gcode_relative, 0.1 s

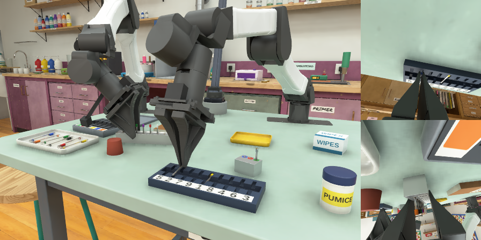R 431 -121 23, -10 69 -71, -99 -15 -1, 30. L 581 64 28, 45 -8 -89, 15 99 -1, 4. Camera 997 200 205, -92 -32 -23, -32 95 -1

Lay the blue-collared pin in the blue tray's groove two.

T1 G91 G1 X0.0 Y0.0 Z0.0 A0.0 B0.0 C0.0 S19.7
T2 G91 G1 X0.0 Y0.0 Z0.0 A0.0 B0.0 C0.0 S0.0
